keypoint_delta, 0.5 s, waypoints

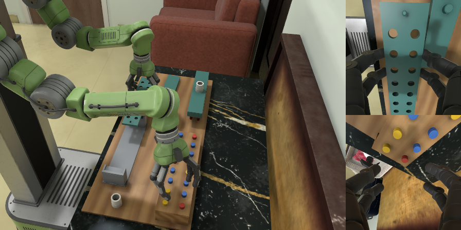R 41 735 490, 21 90 -37, 87 0 49, 70, tips 18 -43 146, 18 43 147, -18 43 147, -18 -43 147. L -92 785 974, 0 100 1, 98 0 -19, 52, tips 18 34 146, 18 -34 146, -18 -34 146, -18 34 146. Base. Camera 1597, 2 69 73, 100 -4 0

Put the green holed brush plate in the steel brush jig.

R500500500t500500501i500500500m500500500r500500500 L478500375484500499513499493t500479494i500530490m500530490r500470490 B500500500
